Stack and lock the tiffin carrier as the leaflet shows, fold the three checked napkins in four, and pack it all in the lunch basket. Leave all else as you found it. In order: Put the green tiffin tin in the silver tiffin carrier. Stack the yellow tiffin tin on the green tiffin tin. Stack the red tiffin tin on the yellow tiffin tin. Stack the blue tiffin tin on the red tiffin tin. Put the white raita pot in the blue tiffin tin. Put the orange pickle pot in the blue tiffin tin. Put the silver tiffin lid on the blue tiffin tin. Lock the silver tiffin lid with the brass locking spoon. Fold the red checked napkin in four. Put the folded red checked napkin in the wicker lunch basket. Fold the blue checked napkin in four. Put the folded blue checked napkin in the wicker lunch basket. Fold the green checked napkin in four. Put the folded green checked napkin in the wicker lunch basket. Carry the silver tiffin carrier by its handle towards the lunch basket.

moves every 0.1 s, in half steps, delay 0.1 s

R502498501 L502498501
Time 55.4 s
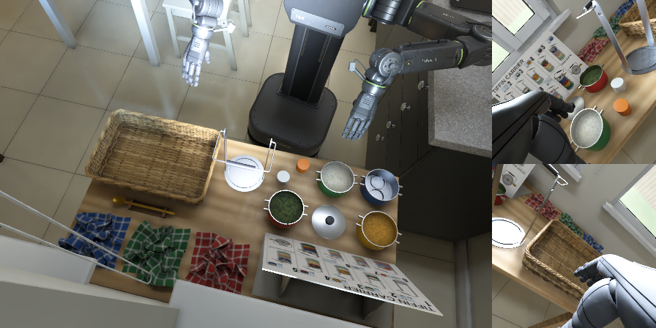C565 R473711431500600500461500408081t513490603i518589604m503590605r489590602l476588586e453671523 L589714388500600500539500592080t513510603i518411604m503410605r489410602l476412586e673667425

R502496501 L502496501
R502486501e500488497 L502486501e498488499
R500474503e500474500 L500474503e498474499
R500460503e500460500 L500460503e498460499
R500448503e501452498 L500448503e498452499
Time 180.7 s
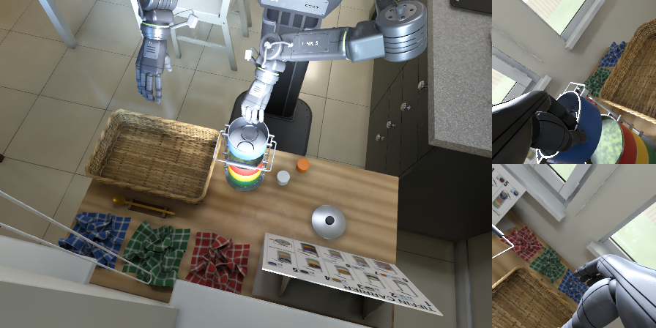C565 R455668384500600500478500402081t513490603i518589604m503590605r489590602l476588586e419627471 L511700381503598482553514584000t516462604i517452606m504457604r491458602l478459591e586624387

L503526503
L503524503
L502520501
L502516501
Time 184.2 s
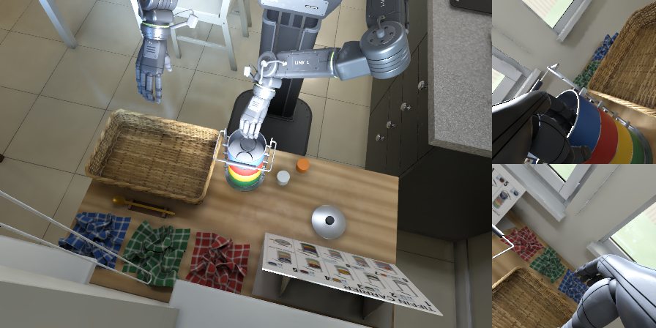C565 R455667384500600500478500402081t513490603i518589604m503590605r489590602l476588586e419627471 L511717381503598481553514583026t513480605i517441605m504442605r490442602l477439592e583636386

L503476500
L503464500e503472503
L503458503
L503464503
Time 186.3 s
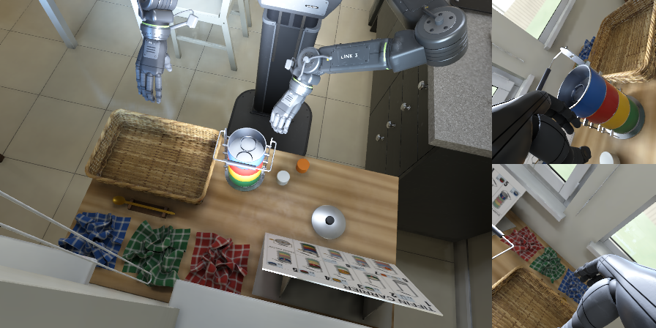C565 R455668384500600500478500402081t513490603i518589604m503590605r489590602l476588586e419627471 L536711383508598482575506566026t513480604i518441605m503442605r490441602l477439592e609627387

L556542474500534487500e580546517
L546548471499534489500e560550516
L536556467496534489500e547552513
L527562462493534489500e529558509
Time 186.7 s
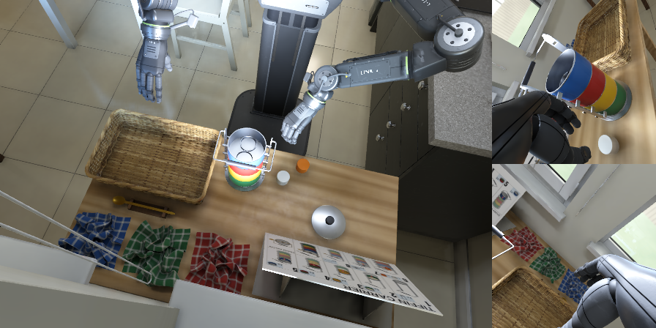C565 R455667384500600500478500402081t513490603i518589604m503590605r489590602l476588586e419627471 L546718378512597481587499549026t513480604i518441605m503442605r490441602l477439592e624635390

L516570459491534489500e510552503
L511574457491534489500e496552499
L506576455492534491500e480542493
L505574457491534492500e469532490
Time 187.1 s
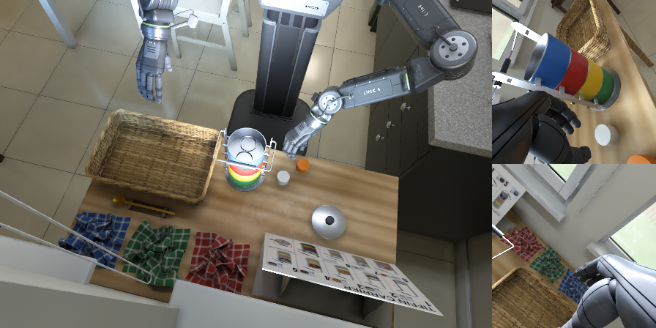C565 R455667384500600500478500402081t513490603i518589604m503590605r489590602l476588586e419628471 L548731370513596474595495529026t513480604i518441605m503442605r490441602l477439592e627644391

L504564464492528494500e465524489
L502548473494522495500
L502528486495512496500
hold
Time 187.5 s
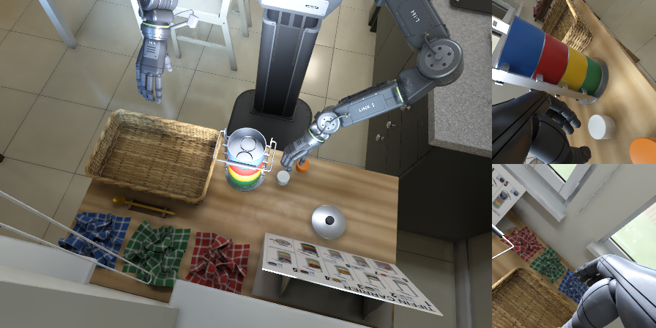C565 R455668384500600500478500402081t513490603i518589604m503590605r489590602l476588586e419627471 L549742363513594468599491513026t513480604i518441605m503442605r490441602l477439592e622649389

L501502498
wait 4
L500498503
hold
hold
L500500503t500501500i500498500
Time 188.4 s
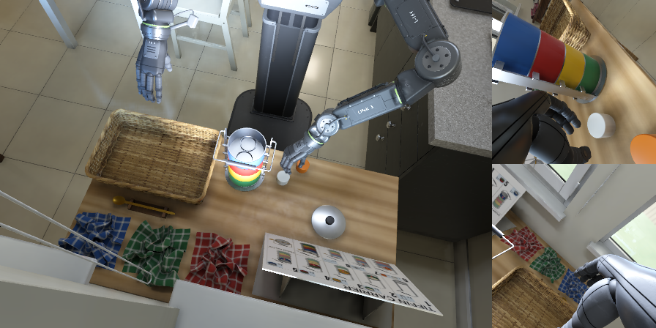C565 R455667384500600500478500402081t513490603i518589604m503590605r489590602l476588586e419627471 L549742363513594467599491513026t513480604i518441605m503442605r490441602l477439592e621649389

Lt500507501i499491502m500507497r500505498l500501500
Lt499518501i497480501m501516483r500515489l502512496
Lt500526500i496475499m502521467r501525472l505525483
Lt500523498i496480497m502513465r502519464l505526468
L502498501t501514497m501505479r501509470l503514467
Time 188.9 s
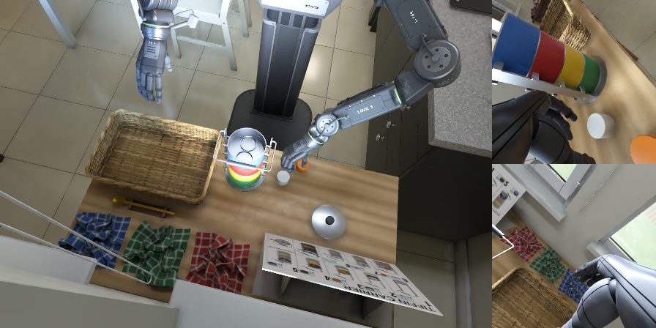C565 R455668384500600500478500402081t513490603i518589604m503590605r489590602l476588586e419627471 L549743363513594467599491513044t512497606i515422607m504459587r490458589l479453586e621650389

Lm500501492r500501482l501503477
Lm500500496r500500492
Lr500500496
Ll500500498
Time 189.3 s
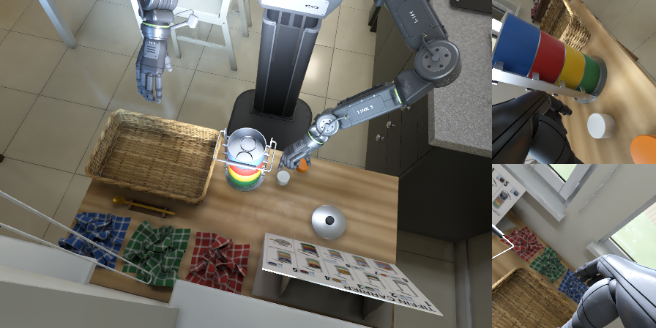C565 R455667384500600500478500402081t513490603i518589604m503590605r489590602l476588586e419627471 L549742363513594467599491513059t513510603i513412604m505464565r491466557l482467552e621649389

hold
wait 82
Lt500497501i500502500
L499502502t500499501i500499500
L496506499t500497501i500501500
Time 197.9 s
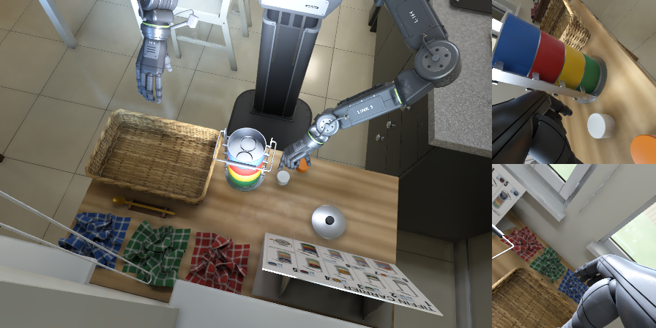C565 R455667384500600500478500402081t513490603i518589604m503590605r489590602l476588586e419627471 L548743363513594467599491513057t513509604i513415605m505463563r491467556l482467550e621649389

L493512499
L491516498t500496501i500502500
L488518498t500493502i500503501m500500499
L488518498t500496500i500499499
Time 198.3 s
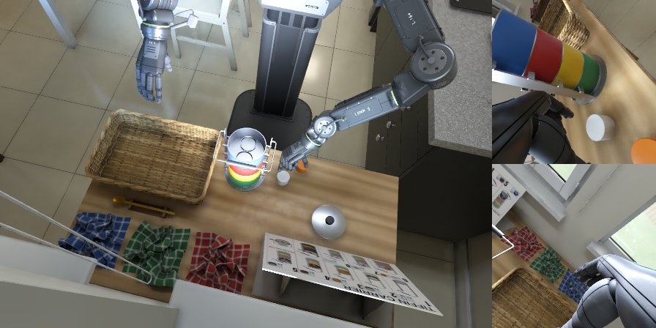C565 R455668384500600500478500402081t513490603i518589604m503590605r489590602l476588586e419627471 L547745363513594467599491513052t513506604i513419606m505463563r491467556l482467550e620651389

L488520498t500498500
L488520498t500494501i500503501m500500499r500499498l500500499
L488518498t500498500i500499499m500500501r500499500l501500500
L487518500t500498499m500500501
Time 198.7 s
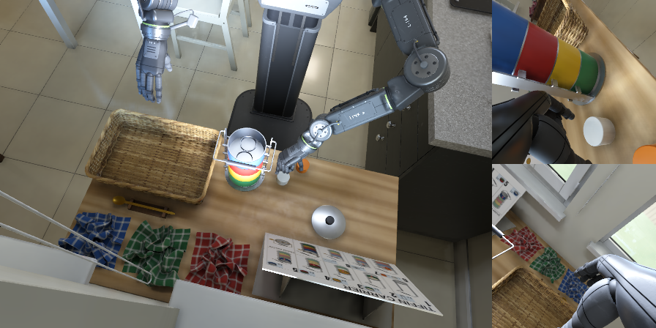C565 R455667384500600500478500402081t513490603i518589604m503590605r489590602l476588586e419627471 L545748362513594467599491513045t513500605i513422607m505463562r491466555l482467550e617654389

L488518498i500498499r500500501
L491520498t500498499i500502499
L493522499
L496524499i500503499
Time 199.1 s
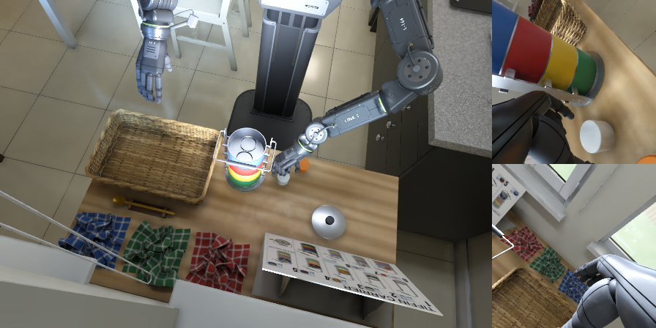C565 R455668384500600500478500402081t513490603i518589604m503590605r489590602l476588586e419627471 L543752361513594467599491513043t513498604i513422606m505463563r491466555l483467550e614657388

L497528500t500495500i500503500m500500499
L500528503t499499500i499501500m500501500
L502524501i500501500m500501500
L502518501m500500501
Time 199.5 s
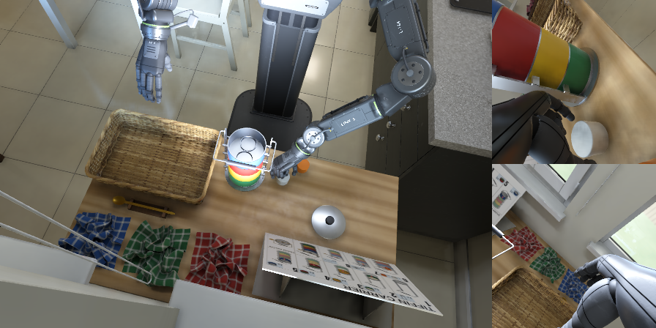C565 R455668384500600500478500402081t513490603i518589604m503590605r489590602l476588586e419627471 L542757361513594467599491513039t513496604i513424605m505464562r491466555l483467550e612661389

hold
Lm500499500
hold
Lt501497500i500504500
Lt501495500i500507500
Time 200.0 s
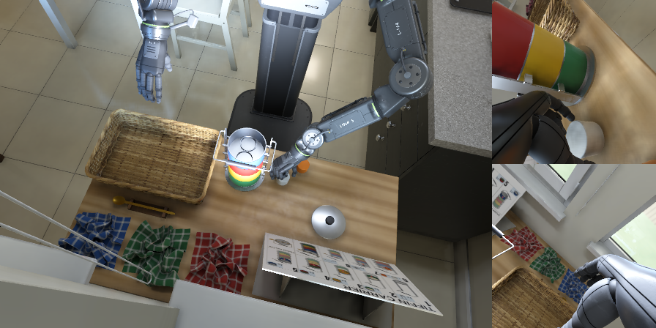C565 R455668384500600500478500402081t513490603i518589604m503590605r489590602l476588586e419627471 L542759361513594467599491513040t512496604i513425605m505463563r491466555l483467550e612664390

Lt500495500
Lt500496500i500506500
Lt500496500i500505500
Lt500496500i500505500
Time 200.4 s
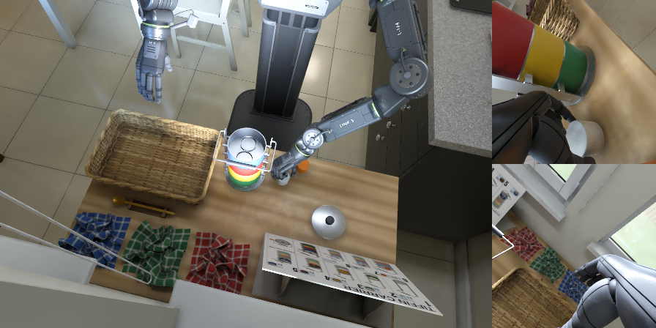C565 R455668384500600500478500402081t513490603i518589604m503590605r489590602l476588586e419627471 L542759361513594467599491513031t513491604i513432605m505463563r491466555l483467550e612664390

Lt500496500i500505500
Lt500500501i500501500
Lt500493500i500507500m500500499r500500499l500500499
Lt501485498i501513498m500500497r500500497l500500498
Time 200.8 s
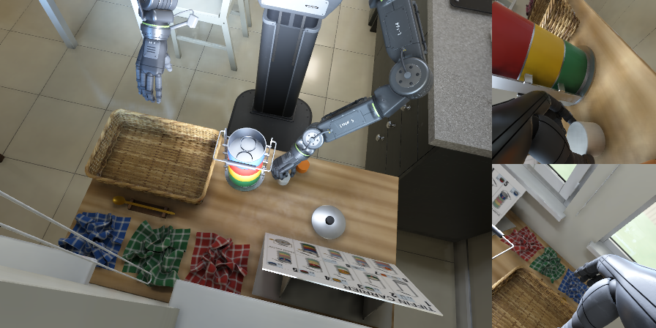C565 R455668384500600500478500402081t513490603i518589604m503590605r489590602l476588586e419627471 L542759361513594467599491513028t513490604i513436605m505463563r491466555l483467550e612664390

Lt502481496i502517496
Lt501482497m500500497l501500498
Lt501480496i502519495m500500497r500500498l501500498
Lr500500498
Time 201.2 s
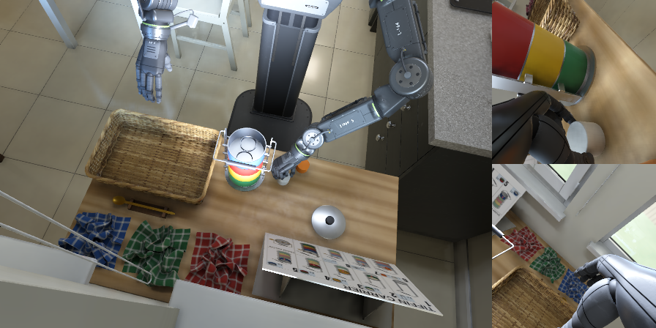C565 R455668384500600500478500402081t513490603i518589604m503590605r489590602l476588586e419627471 L542759361513594467599491513025t513487604i513437605m505463559r492466553l483467548e612663390

Lm500500497r500500498l500500498
hold
Lm500500498r500500498l500500498
Lm500500498r500500498
hold
L502492501
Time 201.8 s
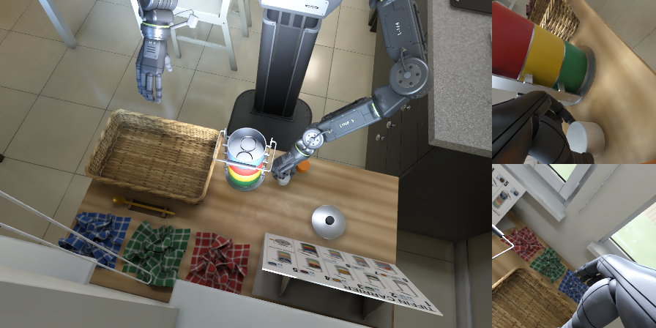C565 R455668384500600500478500402081t513490603i518589604m503590605r489590602l476588586e419627471 L542759361513594467599491513025t513487604i512437605m505463554r492466549l482467545e612664390

L504484501m500499498r500499499l500499499
L504474501
L506464502
L509452502
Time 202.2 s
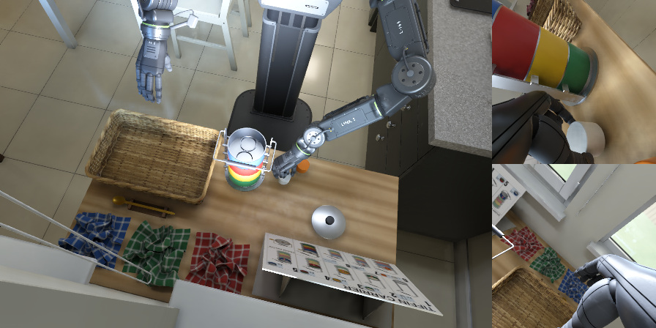C565 R455668384500600500478500402081t513490603i518589604m503590605r489590602l476588586e419627471 L542756361513594467599491513025t513487604i512437605m505462552r492466548l482466544e613662389

L513438503r500499499l500499499
L521420502
L529404506
L530394507e550426509
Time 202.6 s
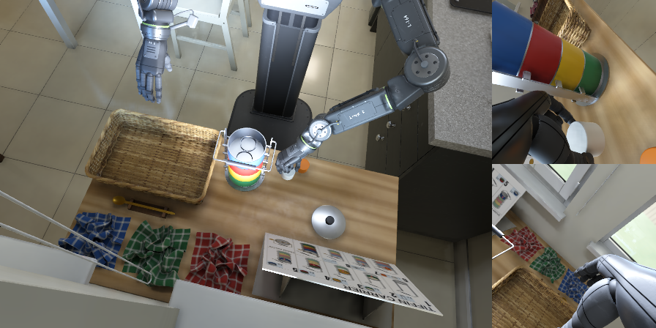C565 R455668384500600500478500402081t513490603i518589604m503590605r489590602l476588586e419627471 L545745361513593467599491513025t513487604i512437605m505462552r492465547l482465543e617654389

L529390509500502500500e560436516
Re501500496 L522388508503506500500e554440520
L515386507503512500500e547442522
L502384507501520498500e534440518
